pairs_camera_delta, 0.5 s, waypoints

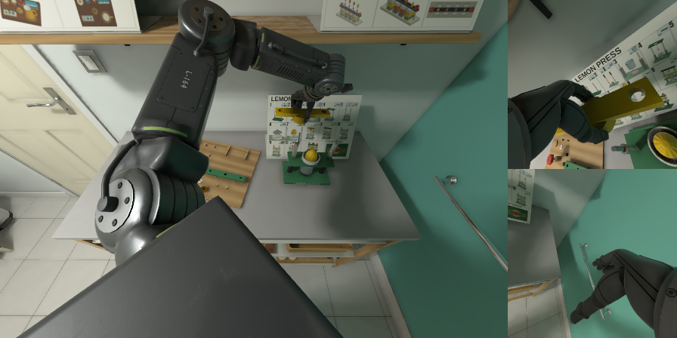R 500 104 241, 0 62 79, 74 -53 41, 81, tips 13 -10 103, 18 89 104, 3 90 105, -11 90 102, -24 88 86. L 173 -198 614, 0 62 79, 27 76 -60, 54, tips 12 -6 104, 20 -73 105, 5 -73 105, -8 -36 47, -18 -35 43. Base. Head 48 52. Camera 661, 0 -61 -79

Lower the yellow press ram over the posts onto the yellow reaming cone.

R: position x=+1 y=+1 z=+0 | L: position x=+71 y=+56 z=-7 rotation rx=+0.4 ry=-1.7 rz=-1.7 grip=-15 thumb thumb_x=+2 thumb_y=-28 thumb_z=-5 index index_x=-1 index_y=+15 index_z=-1 middle middle_x=+0 middle_y=+14 middle_z=-3 ring ring_x=+0 ring_y=+1 ring_z=+0 little little_x=+0 little_y=+0 little_z=+0 | base forward=+0 left=+0 turn_left=+0.0
